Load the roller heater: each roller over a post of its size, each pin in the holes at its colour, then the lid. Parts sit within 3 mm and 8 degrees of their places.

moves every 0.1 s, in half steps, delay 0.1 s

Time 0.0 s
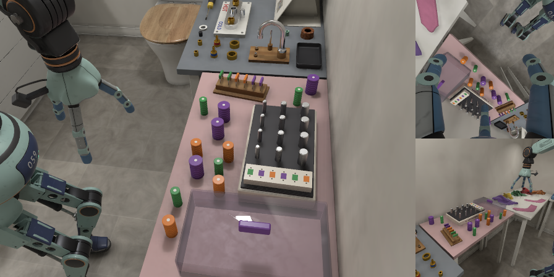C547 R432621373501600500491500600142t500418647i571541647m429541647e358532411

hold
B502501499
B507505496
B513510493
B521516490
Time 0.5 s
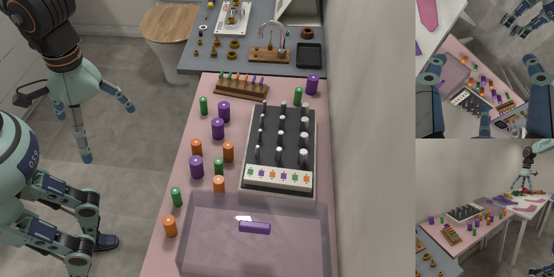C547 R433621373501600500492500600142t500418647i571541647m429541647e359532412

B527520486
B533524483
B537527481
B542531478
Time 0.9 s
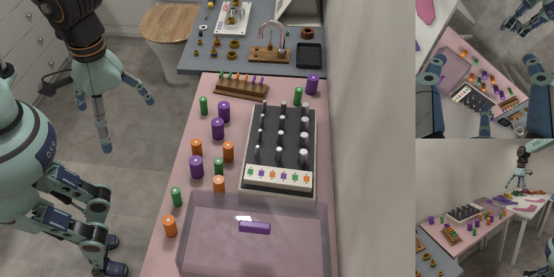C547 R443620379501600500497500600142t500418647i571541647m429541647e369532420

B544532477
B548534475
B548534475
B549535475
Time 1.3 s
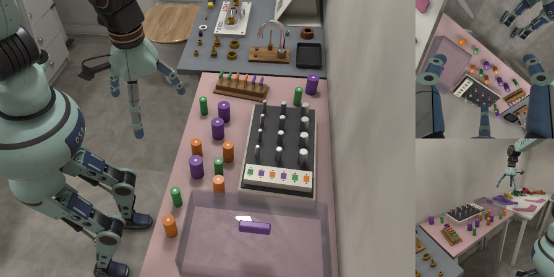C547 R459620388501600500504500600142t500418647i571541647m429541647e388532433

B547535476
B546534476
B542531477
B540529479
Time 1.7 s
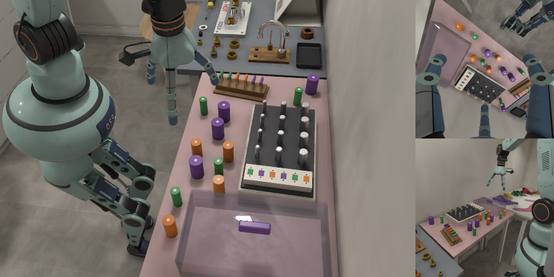C547 R477621396501600500511500599142t500418647i571541647m429541647e409532446

B535525482
B530521485
B524518487
B517513490
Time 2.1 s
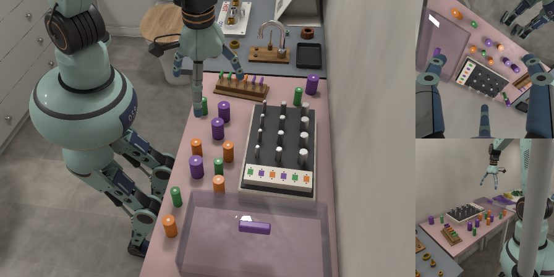C547 R488621399500600500516500599142t500418647i571541647m429541647e425532454

B510508494
hold
hold
hold
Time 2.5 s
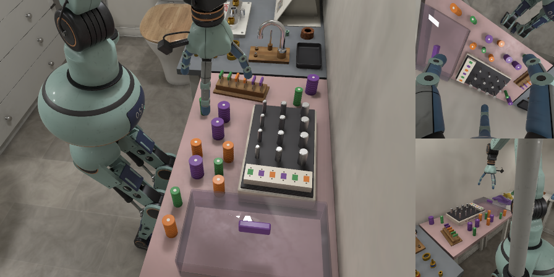C547 R492621400500600500518500598142t500418647i571541647m429541647e431532457

R496508499t500512500i490494500m510494500
R496518501500498500500
R494522501t500510499i491495499m509495499
R492522499500498500500t500507499i491495499m509495499
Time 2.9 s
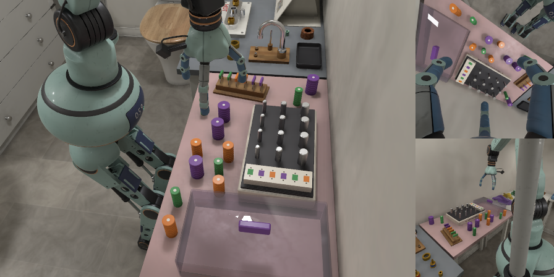C547 R491623400501600500517500598126t500429647i561535647m439535647e431532456

R492522499500498500500t500506500i490495500m510495500
R494524501500498500500t500505500i490494500m510494500
R494530501500498500500t500506500i489494500m511494500
R492536501500496500500t500507500i490494500m510494500
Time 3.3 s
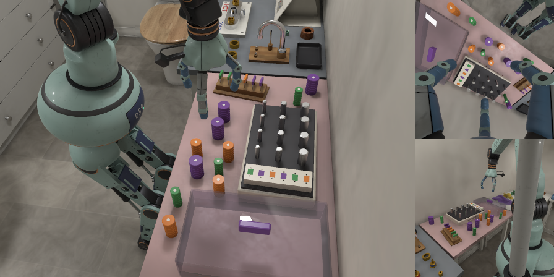C547 R490628400501600500516500599104t500437647i550529647m450529647e431532456

R490538500t500508500i490494500m510494500
R490538500500498500500t500508500i490494500m510494500
R490538500500496500500t500509500i490494500m510494500
R490538500t500509500i490494500m510494500
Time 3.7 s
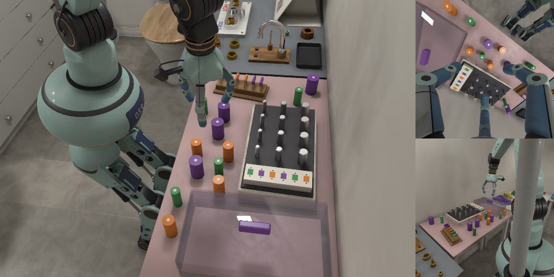C547 R488637400500600500514500599078t500446647i538522647m462522647e433533454

R492536499500496500500t500511500i491495500m509495500
R492538501t500512500i496497500m504497500
R492538501498496500500t500512500i497498500m503498500
R490538500t500502499i497498499m503498499
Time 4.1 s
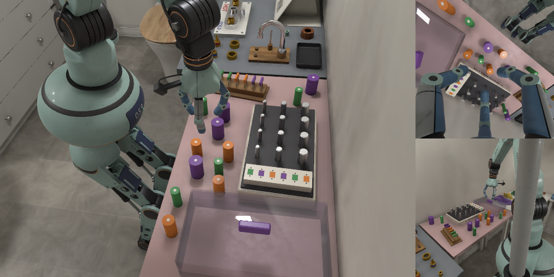C547 R486645400500600500511500599056t500460647i529517647m471517647e435534452

R490538500500496500500t500508498i486492496m514492496
R490538500t500503499i497498499m503498499
R492536499500498500500t500512498i489494496m511494496
R490536500500496500500t500501501i507504502m493504502
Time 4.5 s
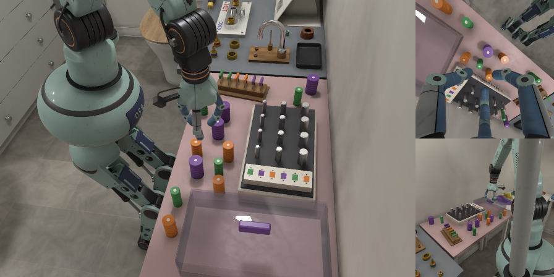C547 R484654400500600500508500600039t500467645i522512645m478512645e437535449

R490536500
R490538500500496500500
R490538500
R492536499498498500500
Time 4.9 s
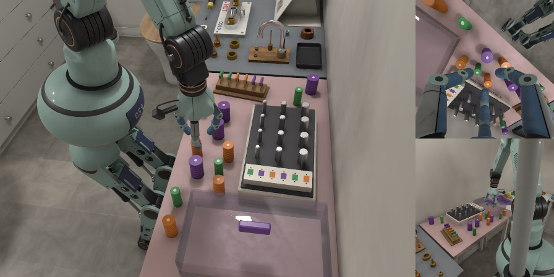C547 R481662400500600500505500600047t500468646i527515646m473515646e440537446

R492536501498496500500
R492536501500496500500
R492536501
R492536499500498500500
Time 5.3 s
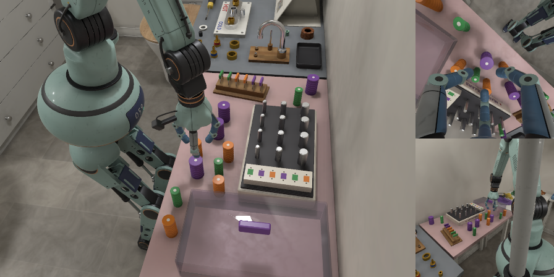C547 R480670400500600500503500600048t500468646i528516646m472516646e443540443

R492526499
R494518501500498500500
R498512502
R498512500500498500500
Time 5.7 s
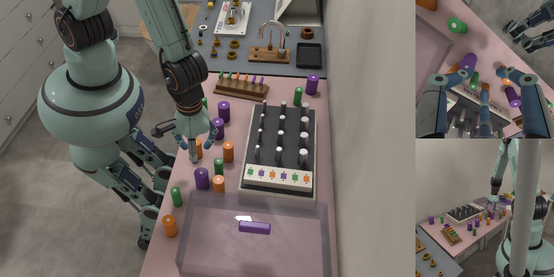C547 R478675400500600500502500600048t500468646i528516646m472516646e445542440

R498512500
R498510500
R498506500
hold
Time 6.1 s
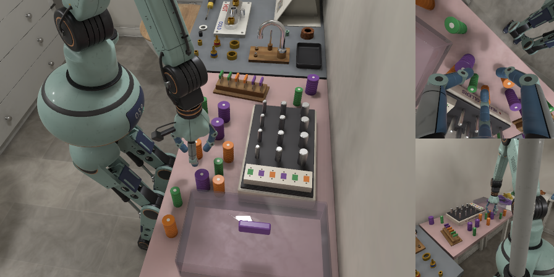C547 R478678400500600500501500600048t500468646i528516646m472516646e447543438

hold
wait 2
R506496479492510501500
R513492458484522501500
R517498448477532502500
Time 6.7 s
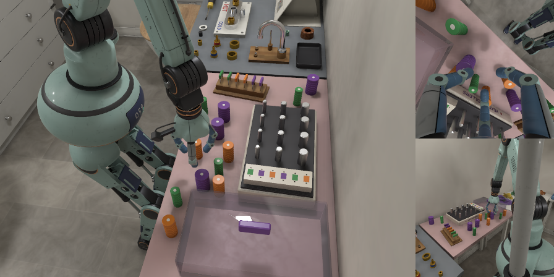C547 R478677398500600498504502600048t500468646i528516646m472516646e447543438

R514506452477534502500
R509506469484524499500
R502502486492510499500
hold
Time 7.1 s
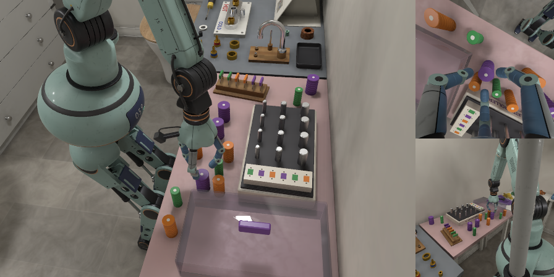C547 R481678388497599484525516595048t500468646i528516646m472516646e449545437

hold
hold
hold
hold
R504524503t500504500i496498500m504498500
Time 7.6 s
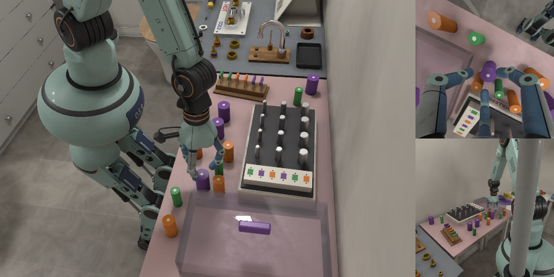C547 R481678388497598483526517595048t500468646i528516646m472516646e449545437

R505548507
R503550505t500504500i496498500m504498500
R502542502t500504500i496498500m504498500
R500524500t500504500i496498500m504498500
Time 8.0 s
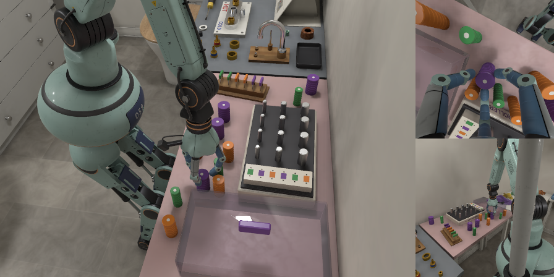C547 R482686389497599483526517595039t500472646i524514646m476514646e454550434

R498510500t500504500i496498500m504498500
Rt500504500i496498500m504498500
Rt500499500i499499500m501499500
Rt500504498i494497497m507496497
Rt500508497i489494495m512493495
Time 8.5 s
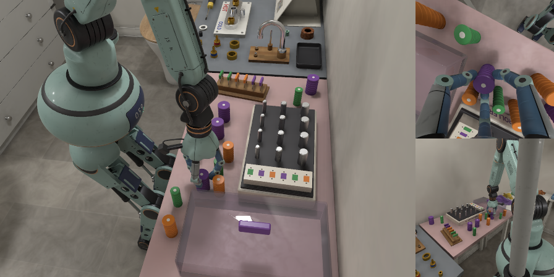C547 R481689389497598483526517595033t500476647i521512647m479512647e455551432

R500496500t500511496i487493494m514492493
R500466500
R502432500
R512410502i487493494m513493494
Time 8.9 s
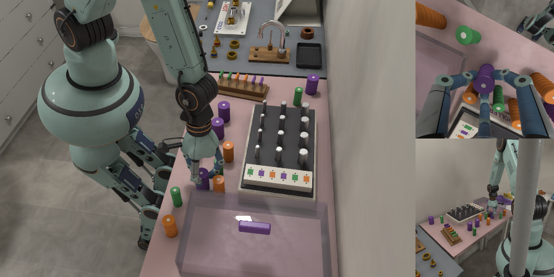C547 R481686389497598483526517595030t500477646i520511646m480511646e454550433

R530404503
R562422506
R587452511
R604474511
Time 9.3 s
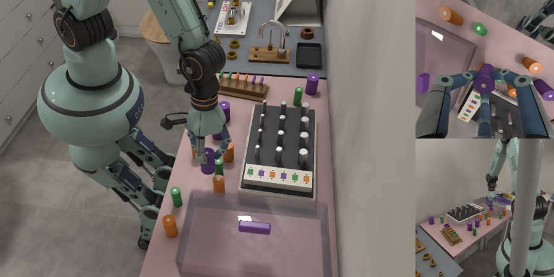C547 R488667390497598483526517595030t500477646i520511646m480512646e447542442

R609484512t500505498i491495496m508495496
R609486512500500500500t500506498m509495496
R608488512
R609488512t500507497i489494495m511494495
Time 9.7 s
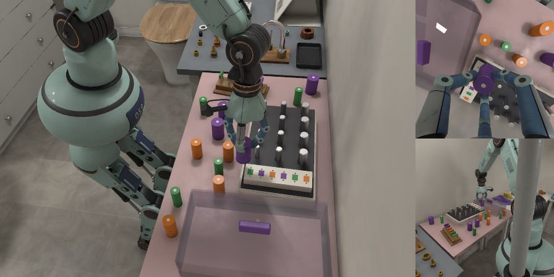C547 R509662392496598483526517595031t500477646i520511646m480512646e457548442

R609488512t500506497i491496496m509495496
R608488512t500507497i490495495m510494495
R601488513t500508497i489494495m512493495
R580490509t500509497i487493494m513493494
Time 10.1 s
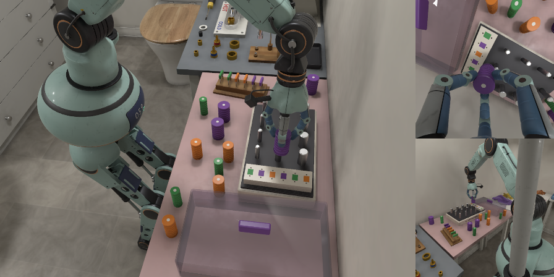C547 R536659395496598483526517595030t500477646i520512646m480511646e469559442

R550494504
R524498502t500507497i490494495m511494495
Rt500505498i492495497m509495496
R500498500
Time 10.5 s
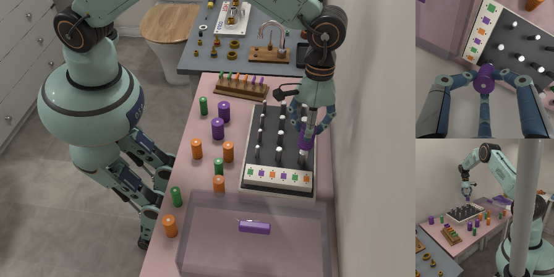C547 R548658397496598483526517595030t500477646i520511646m480511646e476567441

Rt500506498i492496497
hold
hold
R500500500
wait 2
R500522502502500498500
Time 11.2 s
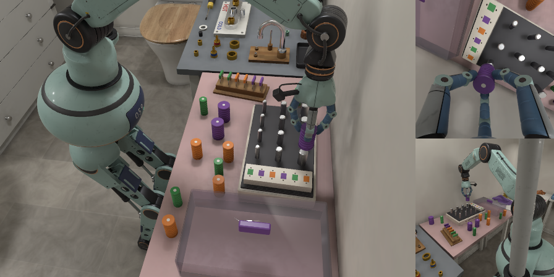C547 R548658397497599483526517595031t500477646i520511646m480511646e476566441

R497542504504500499500
R498542502504500499500
R500534500i490495496
R500540500
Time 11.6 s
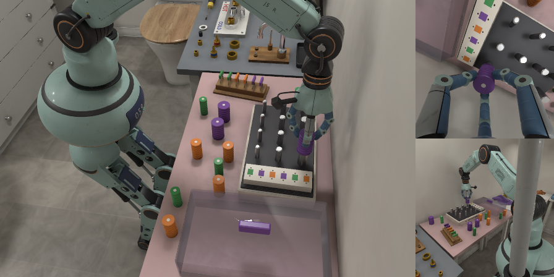C547 R548663398497599485526515595031t500477646i520511646m480511646e477568440

R500550500
R500546500i491496496
R500536500
R500518500
